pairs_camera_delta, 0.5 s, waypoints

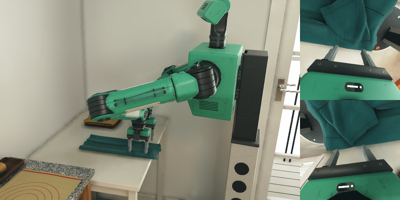R -30 213 1735, -3 94 33, -98 -10 20, 75. L -63 263 1592, -4 95 31, 98 10 -20, 76. Base. Camera 1586, 3 -95 -32

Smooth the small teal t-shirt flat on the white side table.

R: position x=-74 y=-24 z=+8 | L: position x=-73 y=-22 z=+9 rotation rx=+0.0 ry=+0.0 rz=-0.1 | base forward=+0 left=+0 turn_left=+0.0
